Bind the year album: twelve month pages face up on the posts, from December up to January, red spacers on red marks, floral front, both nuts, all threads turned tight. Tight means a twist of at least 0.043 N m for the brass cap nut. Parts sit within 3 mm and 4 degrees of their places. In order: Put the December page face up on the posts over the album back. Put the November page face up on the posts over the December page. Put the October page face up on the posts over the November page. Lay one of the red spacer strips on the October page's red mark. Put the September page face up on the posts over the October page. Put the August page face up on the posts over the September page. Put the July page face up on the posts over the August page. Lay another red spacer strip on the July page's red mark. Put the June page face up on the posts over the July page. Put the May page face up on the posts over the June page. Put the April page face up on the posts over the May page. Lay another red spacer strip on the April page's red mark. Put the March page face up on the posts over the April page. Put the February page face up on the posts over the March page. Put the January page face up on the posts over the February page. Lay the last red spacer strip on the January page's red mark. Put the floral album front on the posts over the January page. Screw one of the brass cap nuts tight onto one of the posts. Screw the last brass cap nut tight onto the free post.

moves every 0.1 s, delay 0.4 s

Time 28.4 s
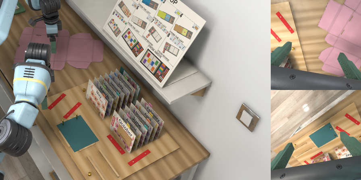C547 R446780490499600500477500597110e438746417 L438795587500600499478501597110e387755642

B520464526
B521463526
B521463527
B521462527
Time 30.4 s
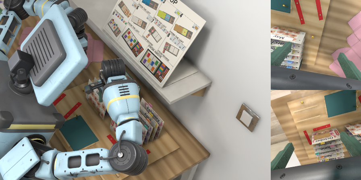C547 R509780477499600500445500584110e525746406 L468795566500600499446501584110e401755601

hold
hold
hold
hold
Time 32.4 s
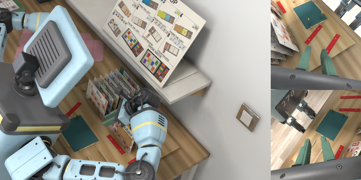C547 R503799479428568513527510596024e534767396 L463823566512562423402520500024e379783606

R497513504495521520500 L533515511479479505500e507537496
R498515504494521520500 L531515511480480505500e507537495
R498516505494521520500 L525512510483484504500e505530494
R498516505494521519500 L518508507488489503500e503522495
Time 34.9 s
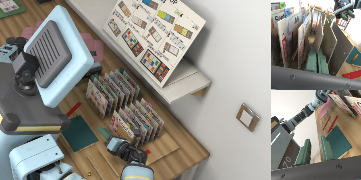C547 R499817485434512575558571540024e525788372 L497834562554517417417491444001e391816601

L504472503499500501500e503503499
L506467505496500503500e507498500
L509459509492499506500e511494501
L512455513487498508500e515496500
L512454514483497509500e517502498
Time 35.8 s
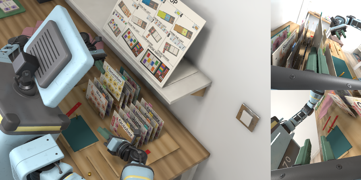C547 R499817485434512575558571540024e525788372 L502808567554508416421471446001e397815600

hold
hold
hold
L492500493499500502500
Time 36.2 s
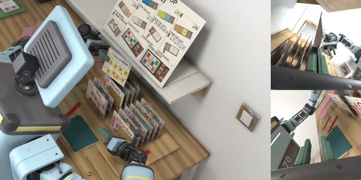C547 R499817485434512575558571540024e525788372 L505797571556499417425456450001e401816599

L482501485499501504500
L470502478499502505500
L464503472499502507500
L464505466498502508500
L467507462498503508500
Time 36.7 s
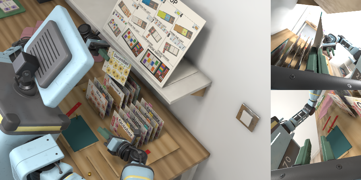C547 R499817485434512575558571540024e525788372 L502797570556500417426454451001e397816600

L475513458498503508500e477496500
L484518455498503508500e488498500
L489520454498503507500
L490521454498503507500
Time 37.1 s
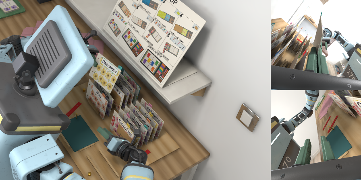C547 R499817485434512575558571540024e525788372 L487799557553504415430446454001e382815601

L490521455498502507500
L490519457499502507500
L492515465499502506500
L495510475499502504500
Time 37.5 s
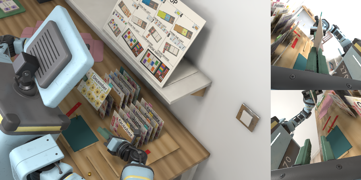C547 R499817485434512575558571540024e525788372 L480806538549508413435437458001e378816601

L498506488
L499502497
hold
hold
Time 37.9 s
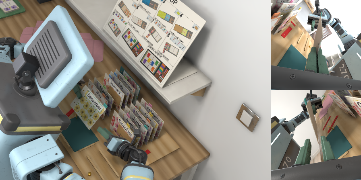C547 R499817485434512575558571540024e525788372 L476814521545511412440430461001e380818600

R493499505
R486498512e506498509
R482498519e510498516
R481498522e512498520
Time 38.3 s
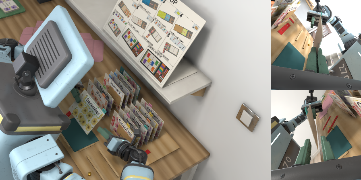C547 R499817485434512575558571540024e525788372 L475815519545511411441429461001e381818600

R483500520
R487500516501500500476
R493500508
R498500502
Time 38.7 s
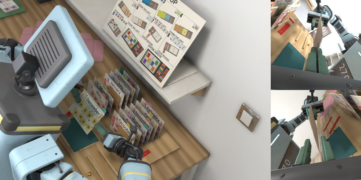C547 R493816491434512574558571540024e529788378 L475815519545511411441429461001e381818600

hold
hold
hold
hold
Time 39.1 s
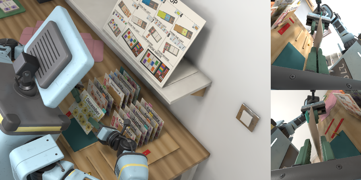C547 R489817497434512575558570540024e531789382 L475815519545511411441429461001e381818600

hold
R500500500500500500500 L500500500500500500523
hold
hold
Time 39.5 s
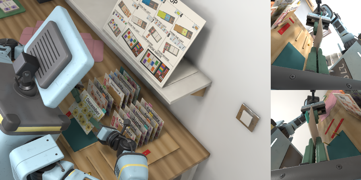C547 R489817497435512575558570540002e531789382 L475815519545511411441429461001e381818600

hold
R501500499 L499500502
R504501493498500502500 L495499510501500500500
R506504487494501504500 L490499518502500500500
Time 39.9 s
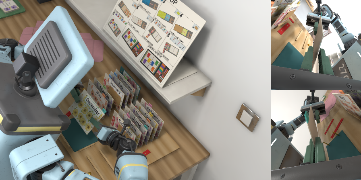C547 R489817497435512575559570540001e531789382 L475815519545511411441429461021e381818600

R502510488488502510500 L486503518509502497500
R496515491482502515500 L485510514517504494500
R493519494479502518500 L487515509523506493500
R491520495478503519500 L488518505526507492500
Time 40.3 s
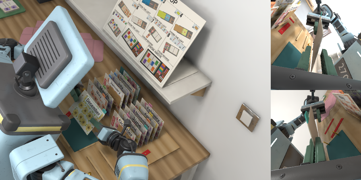C547 R490817495435512575557573538001e529788380 L474814522545512411441430461024e377817600

R491520494477503520500e503496507 L488518503528507491500
R492518494478502519500e504494508 L488518504529507490500
R494515496483502514500e503496507 L489518504528507491500
R495511497488502510500e502498505 L490517504527507492500
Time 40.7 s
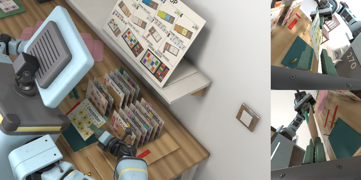C547 R488824491434516573539591515001e530788380 L468819528541531414432448449024e373810602

R497506498493501505500e501499502 L492513504522505493500
Re500501501 L494510503515504495500
R500499500500500500500 L497504502508502497500
hold
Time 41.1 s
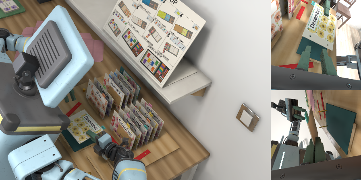C547 R485831489432519570514598487001e531786382 L463827529540558429421483442024e373805603

hold
hold
R495500505
R491501510
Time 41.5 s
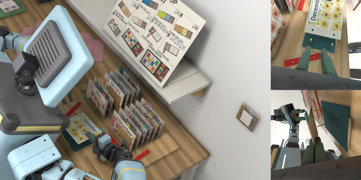C547 R484832489431520570511598483001e531786382 L461831530541568439417500444024e373804603

R489502512500501500500
R490502511
R493504506501501500500
R497506502
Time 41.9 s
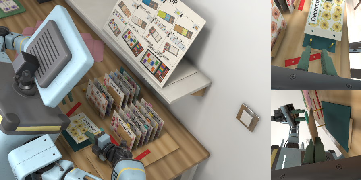C547 R483832490431520570511598483001e531786383 L461831530541568439417500444024e373804604

R500507500
R500507500
R500504500
hold
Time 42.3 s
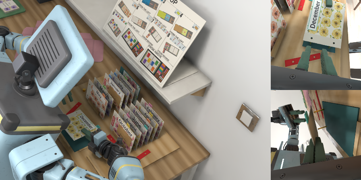C547 R480834494432519571511598484001e533790388 L461831530541568439417500444024e373804604

hold
R500503500498500498500
R500506501496500497500
R499507501495500497500
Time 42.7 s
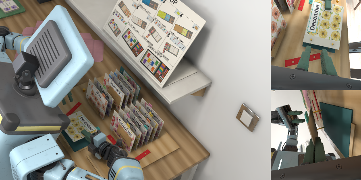C547 R480835494432519571511598484001e533791388 L461831530541568439417500444024e373804603

R499506501495500497540
R500504501497500498540
R501503499499500499540
R506501491500500500540e498494492
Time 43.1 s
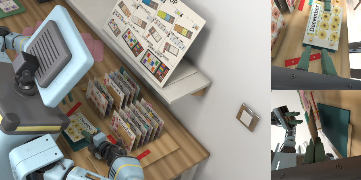C547 R480838494433525570514597479001e534788390 L461831530541568439417500444024e373804603

R511499484500500500528e494494483
R515497479501500499500e489499473
R518496476503499498460e486501466
R523492471507498493460e479505459
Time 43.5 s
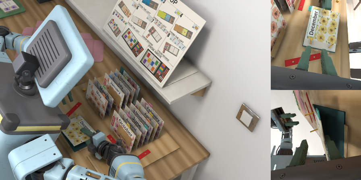C547 R481839493433528569516596476054e534786390 L461831530541568439417500444024e373804604

R529486467512497487463
R534485466516497484500
R538486468518496482500
R543490475519495482500 L500501500
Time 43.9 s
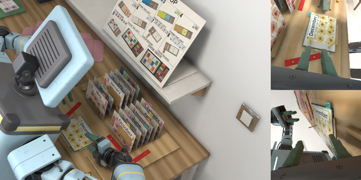C547 R488837482434528570521596482047e527787375 L461831530541568439417500444024e373804604

R548493483519495482500
R552498494519496482500
R552501503519496481500
R550503513519496481500e521499526
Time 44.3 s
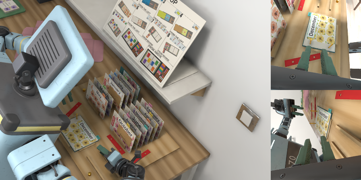C547 R504831468438527573546589507024e516787361 L461831530541567439417500444024e373804604

R548505521519496482500e524501533
R545506528518496482500e525506539
R542507532518496482500e523510542
R541507534518497483500e520513544
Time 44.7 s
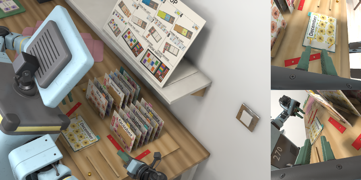C547 R524831467440524576565570529024e519788364 L461831530541568439417500444024e373804604

R538507532517497484500e516515544
R531506526514498486500e512514538
R522504519510499490500 L500500500
R511502510
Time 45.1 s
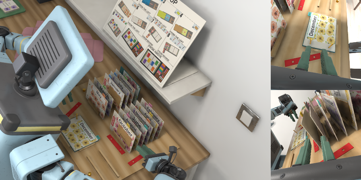C547 R546834480441519579579536550024e532791385 L461831530541568439417500444024e373804604

R503501503501500499500
hold
hold
R496500506
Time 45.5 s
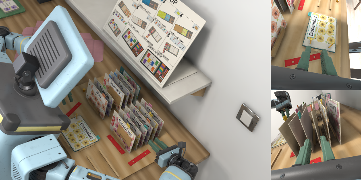C547 R556836488442516580581516556024e536796397 L461831530541568439417500444024e373804604

R492499513500501499493
R487499518501501498500
R485499519502500497500
R485500517502500497500
R489500513502500497483
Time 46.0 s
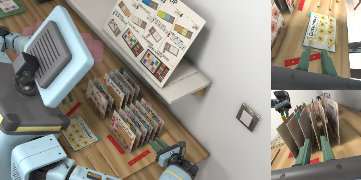C547 R555836490442516580581515556023e536796398 L461831530541568439417500444024e373804604

R494500507
hold
hold
R500499500
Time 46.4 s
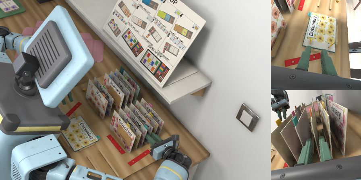C547 R549836497443517581582511556010e536797398 L461831530541568439417500444024e373804604

R500491500e500492498
R501481501e501487498
R503472502499500501500
R506467503497500504500
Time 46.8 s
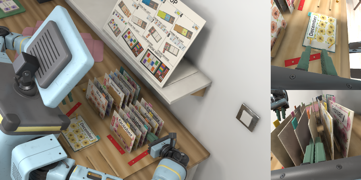C547 R548836499443517581582509556001e536797399 L461831530541568439417500444024e373804604

R511459505497501509500
R515455507497502515500
R517454507497502519500e502487511
R517455506497502520500
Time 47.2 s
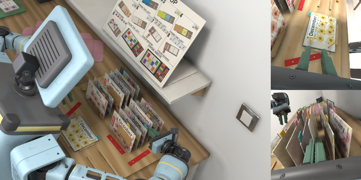C547 R550825499443517580582513556001e536791398 L461831530541568439417500444024e373804604

R514464504498502517500
R510476503499502512500
R506487501500501506500
R502495500
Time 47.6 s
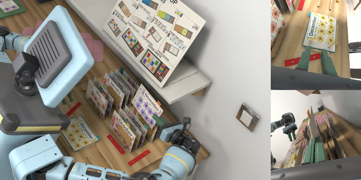C547 R557805502443506582578536552001e538785402 L461831530541568439417500444024e373804604

hold
hold
R490502494497500503500
R479503488493500506500
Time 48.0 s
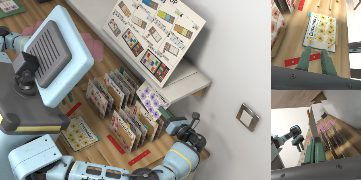C547 R560799503443500582574544551001e538785404 L461831530541568439417500444024e373804604

R468503480489500509500e492490465
R460505476485499512500e488488460
R456506473484499514500e485491458
R455508474484499513500e484494461
R454512477484499513500e486497468
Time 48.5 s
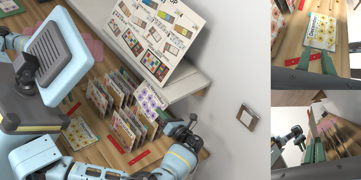C547 R553799500443502582571552547001e536782394 L461831530541567439417500444024e373804604

R453516481484499513500e487500474
R453519484484499513500e489502477
R453521486485499513500e490503481
R453522487485499512500e491504485
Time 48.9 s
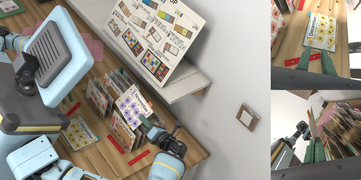C547 R534802489442509581557575533001e528780378 L461831530541567439417500444024e373804604

R453523488485499512500e493504489
R455525494485499513500e498506498
R458528503486499512500e506508510
R461532513487498511500
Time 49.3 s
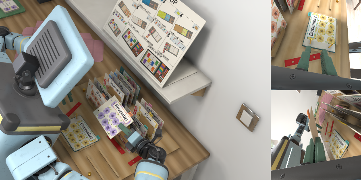C547 R513810483439514578540590515001e523781370 L461831530541568439417500444024e373804604

R467532518488499510500
R475526517491499508500
R482519512494499506500
R491510506497500503500
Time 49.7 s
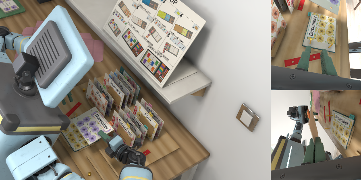C547 R494822483434518573522597495001e526784373 L461831530541568439417500444024e373804604

hold
hold
R498500503
R496501507500501500500
